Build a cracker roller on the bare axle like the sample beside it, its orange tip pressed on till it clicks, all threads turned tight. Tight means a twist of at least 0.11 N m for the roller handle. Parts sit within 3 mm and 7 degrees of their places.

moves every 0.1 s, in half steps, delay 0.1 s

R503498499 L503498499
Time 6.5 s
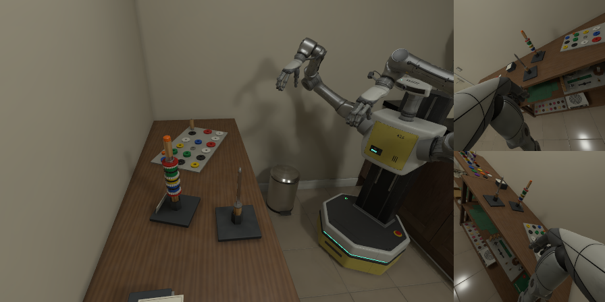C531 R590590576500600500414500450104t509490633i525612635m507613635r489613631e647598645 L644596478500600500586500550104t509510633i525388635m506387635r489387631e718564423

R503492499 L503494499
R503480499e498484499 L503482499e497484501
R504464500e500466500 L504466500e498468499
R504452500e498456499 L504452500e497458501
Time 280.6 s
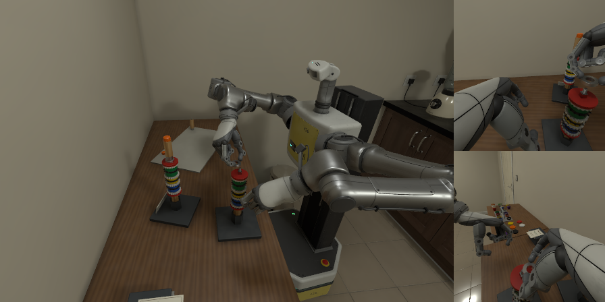C531 R511606406540587470440500420013t516530623i518570624m507549567r489547560e493581528 L524621376481587546592500538032t514483623i516416624m507453580r489457571e643581347

R508502497t501515495
R504504502t501515495
R503510504t501515495
R503516504t501515495
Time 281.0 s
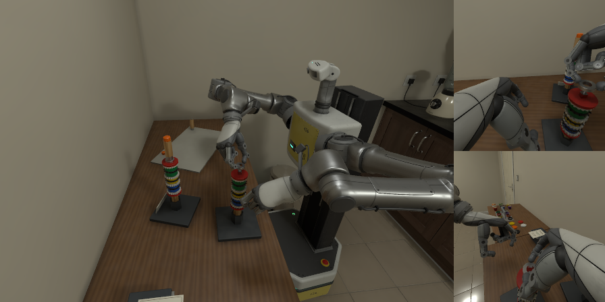C531 R513608405540587470440500420013t516530623i518570624m507549567r489547560e493582528 L524621376481587546592500538032t514483623i516416624m507453580r489457571e642581347

R501518503t501515495
R501518503t501515495
R501516503t501515495
R501512503t501515495
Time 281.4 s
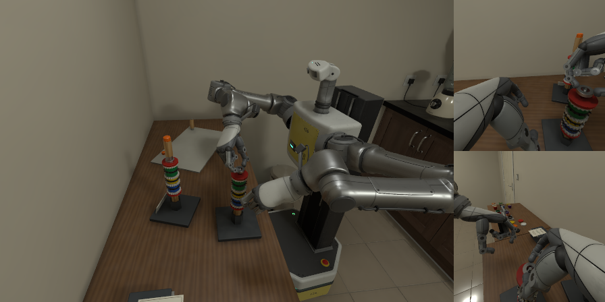C531 R513612405540587470440500420013t516530623i518570624m507549567r489547560e492585528 L524621376481587546592500538032t514483623i516416624m507453580r489457571e642581347

R501508503t500508498i501492497
Rt500501500i500499500
Rt500499500i500501500
hold
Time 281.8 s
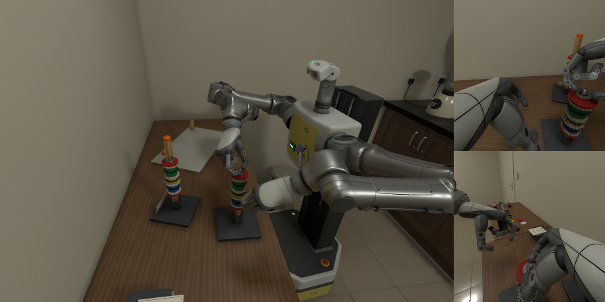C531 R513614405540587470440500420013t516530623i518570624m507549567r489547560e492586528 L524621376481587546592500538032t514483623i516416624m507453580r489457571e643581347

Rt500498500i500502500
Rt499496500i499504500m500499505r500498504
Rm500498508r500499506
Ri500503499m500499509r500499506
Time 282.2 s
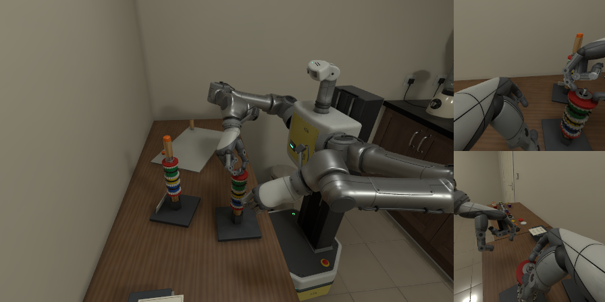C531 R513614405540587470440500420017t516527623i517574624m507548570r489545563e492586528 L524621376481587546592500538032t514483623i516416624m507453580r489457571e643581347

Rm500500507r500499506
hold
Rm500500503r500499503
Rr500499502
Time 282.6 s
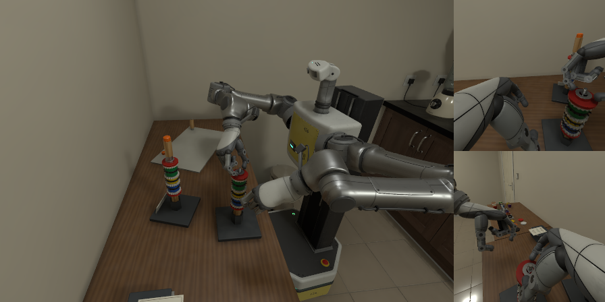C531 R513614405540587470440500420020t516526623i517576623m507547580r489544570e492586528 L524621376481587546592500538032t514483623i516416624m507453580r489457571e642581347

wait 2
R496496507
R485492517e499494515
R470490534
R458486553
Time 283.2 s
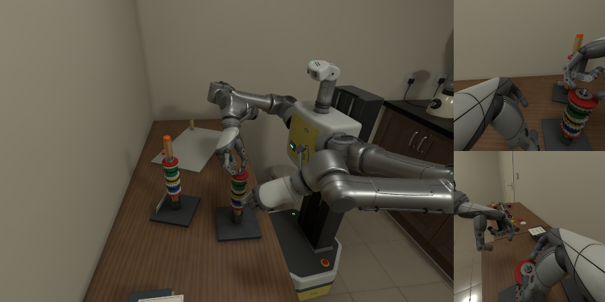C531 R509613408540587470440500420020t516526623i517576623m507547580r489543571e491585532 L524621376481587546592500538032t514483623i516416624m507453580r489457571e642581347

R455490574501498503500
R459496591504496504500
R468502602506494505500
R473506605505494507500e503502593
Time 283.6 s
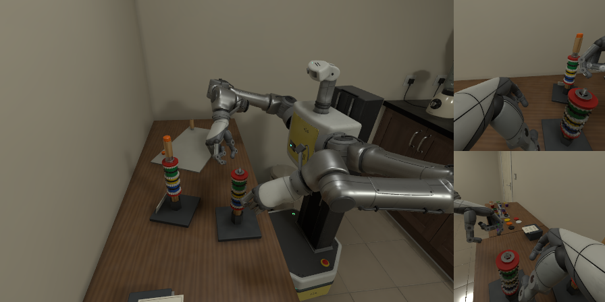C531 R501612423538588472441500419020t516526623i517576623m507547580r489543571e490586549 L524621376481587546592500538032t514483623i516416624m507453580r489457571e643581347

R477512607505494507500e509502596
R478512607505494507500
R481512607506494505500
R481514607506494505500
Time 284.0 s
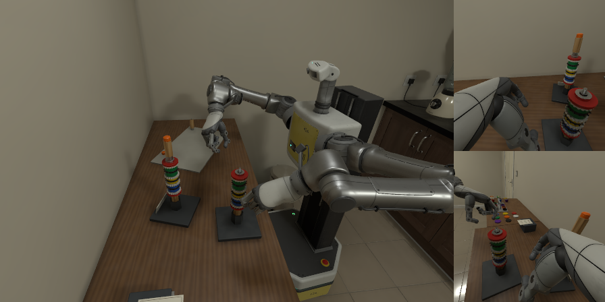C531 R496614445534591476444499417020t516526623i517576623m507547580r489543571e493587569 L524621376481587546592500538032t514483623i516416624m507453580r489457571e643581347

R481516607506494505500
R478516607505492507500
R478516607505492507500e537508587
R478516607505494507500e542506583
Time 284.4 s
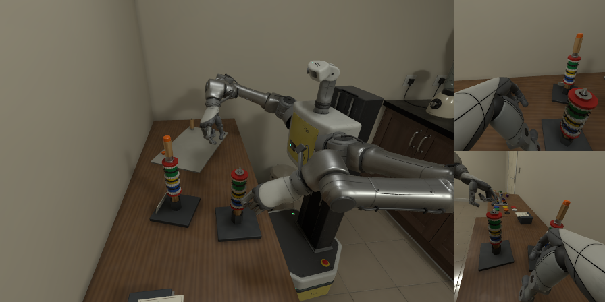C531 R490618471531593481448499414020t516526623i517576623m507547580r489543571e500590589 L524620376481587546592500538032t514483623i516416624m507453580r489457571e643581347

R477516607506494505500e546502578
R477518605506494505500
R476516604505494507500
R473516605505494507500
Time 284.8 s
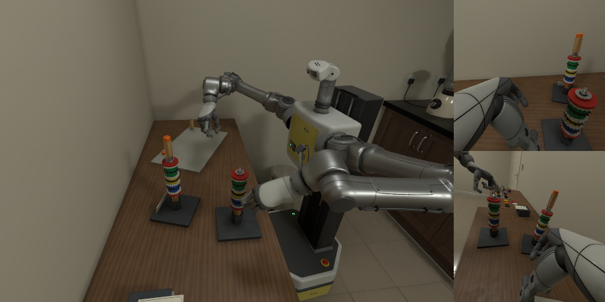C531 R486622490527595484451500413020t516526623i517576623m507547580r489543571e511591606 L524621376481587546592500538032t514483623i516416624m507453580r489457571e643581347

R471516604504494506500
R471518604504494506500
R471518604505494507500
R469516603505494507500
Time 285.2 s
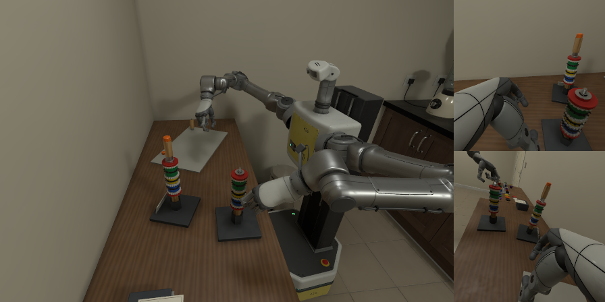C531 R479626512523597488455499411020t516526623i517576623m507547580r489543571e523592618 L524620376481587546592500538032t514483623i516416624m507453580r489457571e643581347

R468516602505494507500e546494534
R466518601504494506500e543494530
R466518601504494506500e537496525
R466518601505494507500
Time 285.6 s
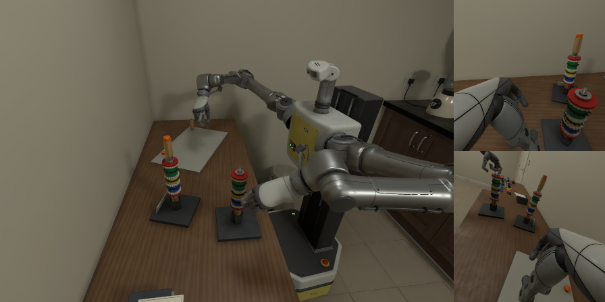C531 R472630534518598491459499409020t516526623i517576623m507547580r489543571e533591625 L524620376481587546592500538032t514483623i516416624m507453580r489457571e642581347

R464518600505494507500
R465518599505494507500
R463518598505494507500
R462518600505496509500
